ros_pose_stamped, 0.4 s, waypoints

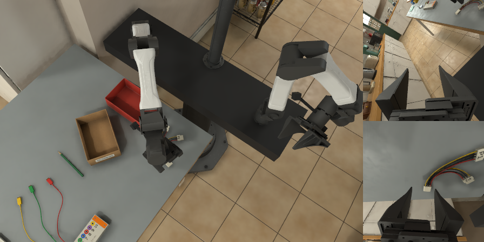R 423 75 42, 6 36 -93, -98 21 2, 55. L 168 412 203, 87 -7 -48, -41 -65 -64, 75. Camera 685 302 1134, -36 -21 -91, -59 81 4
right_pose: {position: {x: 0.4226, y: 0.0748, z: 0.0417}, orientation: {x: -0.616, y: 0.765, z: 0.124, w: 0.137}}
right_gripper: {position: 0.0550}
left_pose: {position: {x: 0.1678, y: 0.4118, z: 0.2033}, orientation: {x: -0.775, y: 0.374, z: -0.475, w: 0.182}}
left_gripper: {position: 0.0750}

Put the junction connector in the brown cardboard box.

right_pose: {position: {x: 0.4247, y: 0.0797, z: 0.0391}, orientation: {x: -0.619, y: 0.763, z: 0.125, w: 0.143}}
